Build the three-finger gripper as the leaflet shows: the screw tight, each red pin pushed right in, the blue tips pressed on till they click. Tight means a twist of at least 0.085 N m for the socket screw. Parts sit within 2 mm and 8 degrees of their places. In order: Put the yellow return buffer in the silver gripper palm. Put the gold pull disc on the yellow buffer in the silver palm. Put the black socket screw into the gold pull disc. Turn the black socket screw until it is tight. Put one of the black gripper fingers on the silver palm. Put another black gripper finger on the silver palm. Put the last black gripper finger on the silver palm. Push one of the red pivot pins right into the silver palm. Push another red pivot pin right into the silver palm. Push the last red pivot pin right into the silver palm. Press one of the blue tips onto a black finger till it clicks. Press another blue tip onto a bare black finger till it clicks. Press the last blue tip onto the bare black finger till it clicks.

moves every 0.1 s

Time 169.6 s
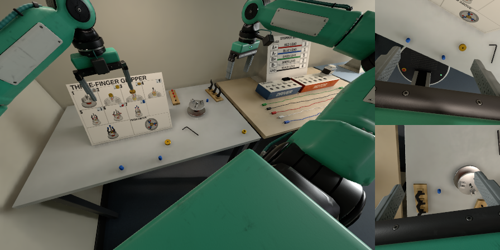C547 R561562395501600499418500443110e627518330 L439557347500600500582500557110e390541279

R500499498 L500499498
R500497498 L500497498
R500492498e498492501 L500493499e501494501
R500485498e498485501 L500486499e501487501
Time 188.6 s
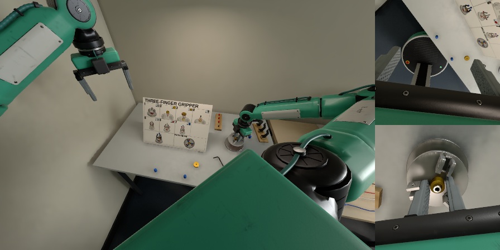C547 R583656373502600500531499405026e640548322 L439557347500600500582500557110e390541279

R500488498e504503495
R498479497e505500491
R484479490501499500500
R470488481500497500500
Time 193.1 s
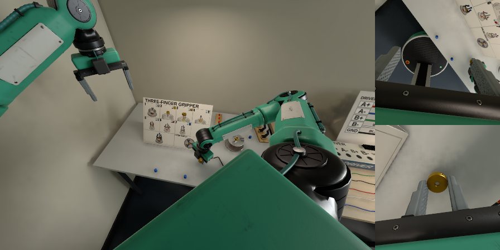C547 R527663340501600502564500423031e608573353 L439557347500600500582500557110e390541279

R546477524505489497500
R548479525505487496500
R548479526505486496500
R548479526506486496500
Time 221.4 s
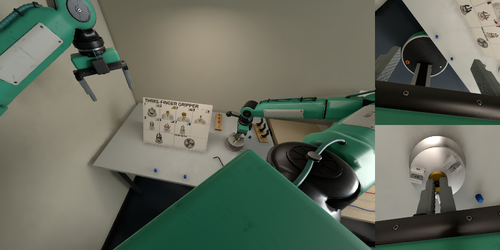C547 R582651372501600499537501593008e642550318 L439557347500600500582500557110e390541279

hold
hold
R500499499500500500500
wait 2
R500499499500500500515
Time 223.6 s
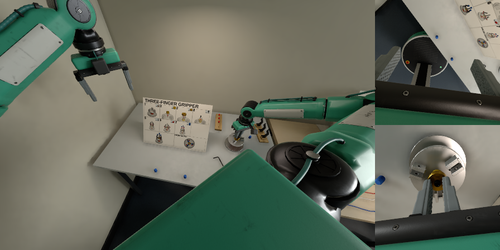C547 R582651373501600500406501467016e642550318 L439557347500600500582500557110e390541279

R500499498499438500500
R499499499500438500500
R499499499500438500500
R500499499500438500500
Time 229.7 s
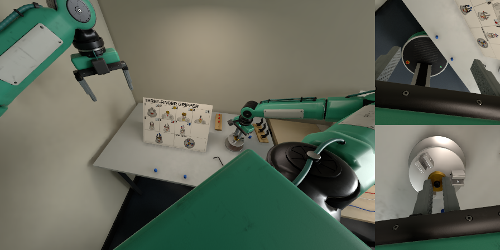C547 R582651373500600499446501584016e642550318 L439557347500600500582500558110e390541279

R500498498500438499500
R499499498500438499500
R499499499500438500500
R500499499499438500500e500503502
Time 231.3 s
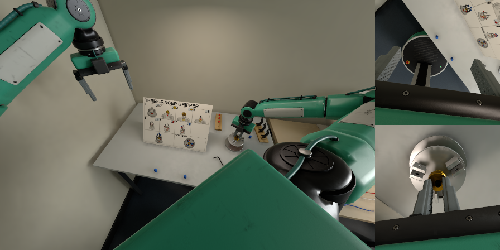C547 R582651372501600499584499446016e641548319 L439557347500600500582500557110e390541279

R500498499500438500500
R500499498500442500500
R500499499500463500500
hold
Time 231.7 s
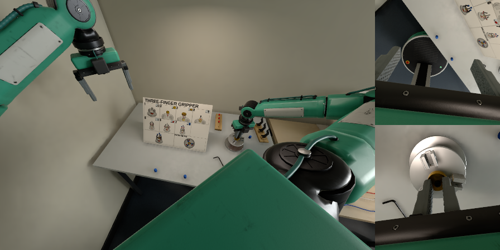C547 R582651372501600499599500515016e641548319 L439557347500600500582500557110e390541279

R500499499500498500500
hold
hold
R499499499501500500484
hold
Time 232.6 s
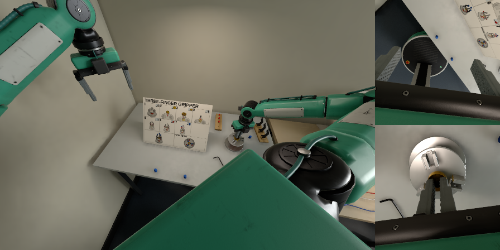C547 R582651373501600500598499518009e641548319 L439557347500600500582500557110e390541279

R500499498500545500500e500504501
R500499498500556500500
R500498498500558500500
R499498498500558500500
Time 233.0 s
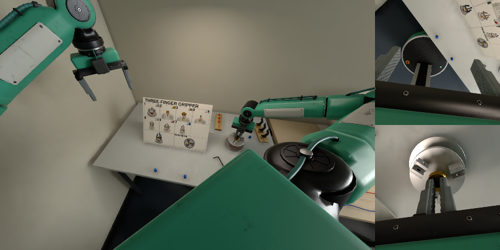C547 R582651372501600499586499449009e641548319 L439557347500600500582500558110e390541279

R499498498500558500500
R499498498500558500500e500505502
R499498499500558500500
R499498499500559500500
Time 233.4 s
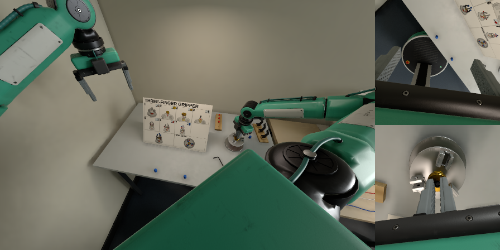C547 R582651372501600499519499402009e641549319 L439557347500600500582500557110e390541279

R499498499501559500500
R499498499501559500500
R499499499501558501500
R500499499501558501500e500502500
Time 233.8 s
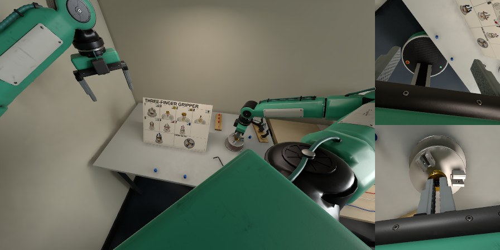C547 R582651373501600499440500420008e641549319 L439557347500600500582500558110e390541279

R500499498500559500500
R500499498500559500500
R500499498500559500500
R500499498500559500500e500503501
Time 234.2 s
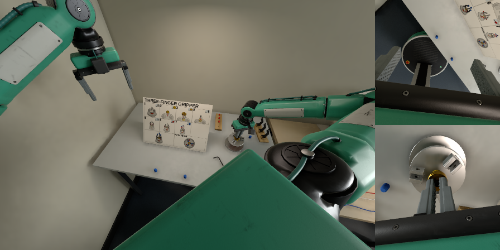C547 R582651372501600499402501481008e641549319 L439557347500600500582500557110e390541279

R500498498500559500500
R500498498501559500500
R500498499501555500500
R500498499500536500500
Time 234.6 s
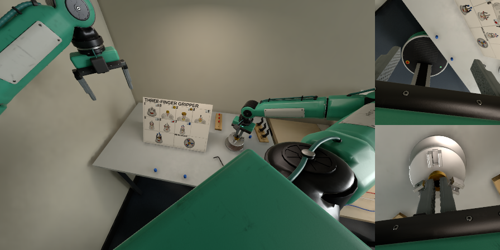C547 R582650372501600499426501567009e642549319 L439556347500600500582500557110e390540279

R500498499500515500500
hold
hold
R500499499500520500500
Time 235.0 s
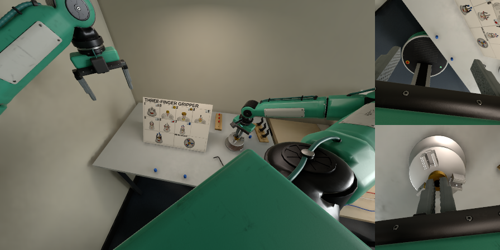C547 R582650372501600499435501576008e642549319 L439556347500600500582500557110e390540279

R500499499500537500500e500504502
R499499499500530500500
hold
hold
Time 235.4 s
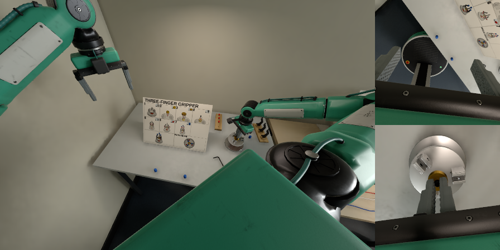C547 R582651373501600499467501594008e642550319 L439557347500600500582500557110e390541279

hold
R499498499500521500500
R499498499500539500500
R500499499501531500500
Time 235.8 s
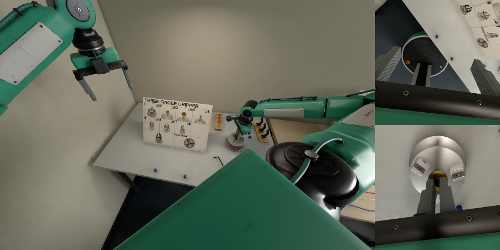C547 R582651372501600499485501599008e642550319 L439557347500600500582500557110e390541279

R500499499501513500500
hold
hold
R500499499500500500518
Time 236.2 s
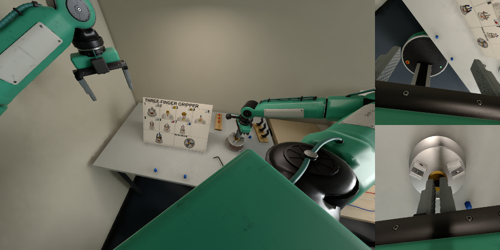C547 R582651372501600499504501600008e642549319 L439557347500600500582500558110e390541279

hold
hold
hold
R500498498
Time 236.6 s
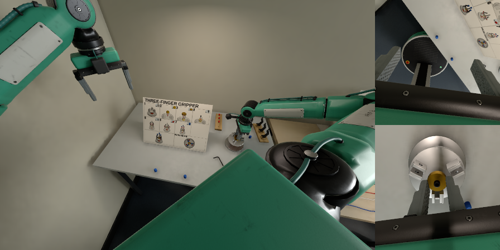C547 R582651373501600499504501600026e642549319 L439557347500600500582500557110e390541279

R500493498
R501489499500499500500
R509486501500490500500
R518485502500479500500e508499485
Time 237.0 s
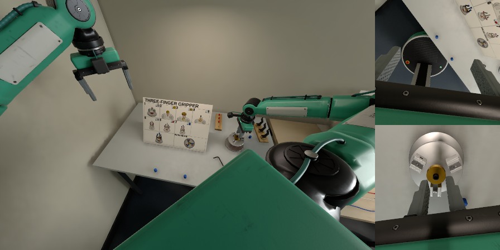C547 R585646373501600499495501600026e643549316 L439557347500600500582500557110e390541279

R525487503500467500500
R526491504500459500500
R526494504500454500500
R524495504500453500500
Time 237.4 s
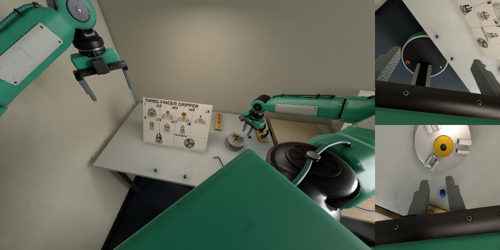C547 R594644375500600499447501585026e646547310 L439557347500600500582500557110e390541279

R524495504501453500500e504499490
R523495503501453500500e503500491
R523496503500453499500e502499494
R523497503500453499500e501498496
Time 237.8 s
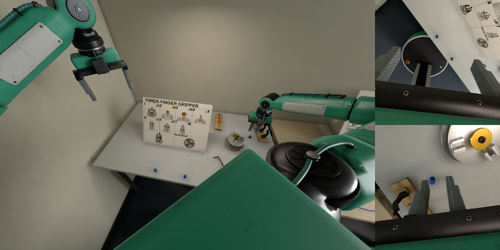C547 R605642377501600499403501525026e647546306 L439556347500600500582500558110e390541279

R522496504500453500500e502498495
R522496503500453500500e502498494
R522496503500453499500e501500497
R523497503500453499500
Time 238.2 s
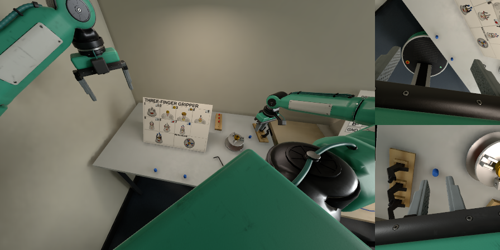C547 R614641379500600499409500459026e648546303 L439557347500600500582500557110e390541279

R523496504501453500500
R524498503501453500500
R525497503500453499500e501501497
R526498504500454499500e501505498
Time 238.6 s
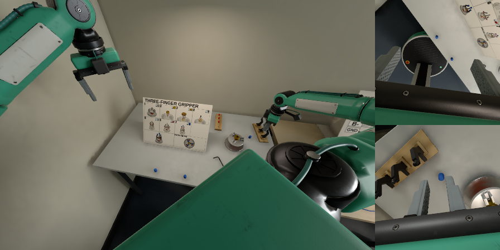C547 R625640381500600500455500411026e649545301 L439557347500600500582500557110e390541279

R526499504500459500500e500503501
R525501504501466500500e500502501
R520503503501479499500
R514505502
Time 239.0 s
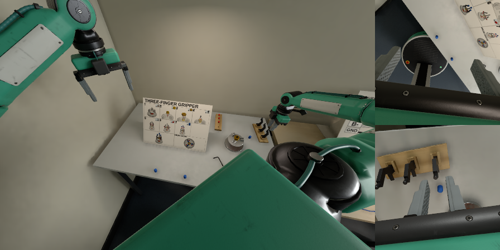C547 R634642383500600500494500400026e649547300 L438557347500600500582500557110e389541279

R507504500
R502502499
hold
hold
hold
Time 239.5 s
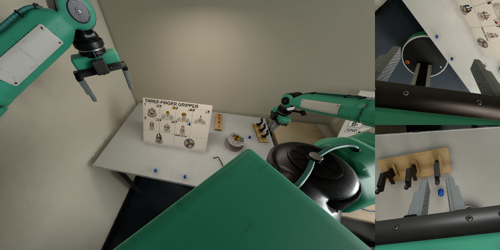C547 R635643383501600500493500400026e649547301 L438557347500600500582500558110e389541279

R500504499
R499511500499500500500
R499522500
R499531500
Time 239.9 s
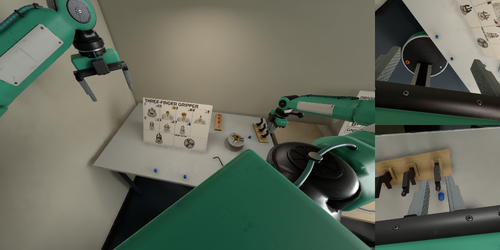C547 R635650384501600499493499400026e648547304 L438557347500600500582500557110e390541279

R499533499
R500529499
R500521498
R499513498
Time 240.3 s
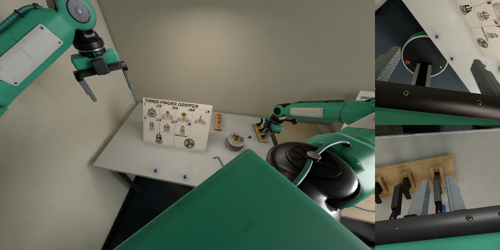C547 R635661384501600499494499400026e645549311 L438557347500600500582500557110e389541279

R500505498
R500501499
hold
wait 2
R499498499500500500474
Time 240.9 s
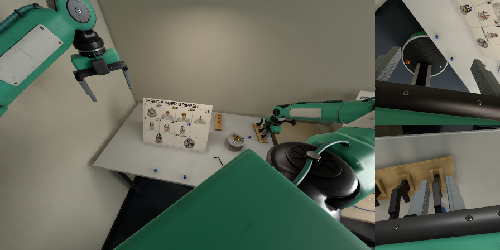C547 R635663384501600499493499400026e645549312 L438557347500600500582500558110e389541279

hold
hold
hold
R500495499
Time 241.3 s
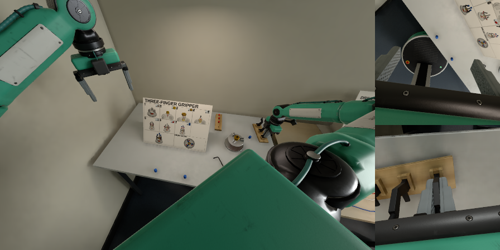C547 R635663384501600499493499400007e645549312 L438557347500600500582500557110e389541279

R500487499
R493479496501501501500e505498487
R480475492501502502500e506498484
R465473487501503504500e506498483
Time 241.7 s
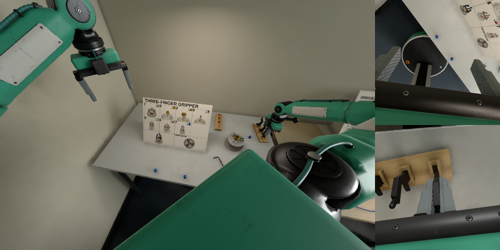C547 R631656383499600500492500400007e647548307 L438557347500600500582500557110e389541279

R452474484501505506500
R444476482501506507500
R441478481501507508500
R444482481501507508500e502501493
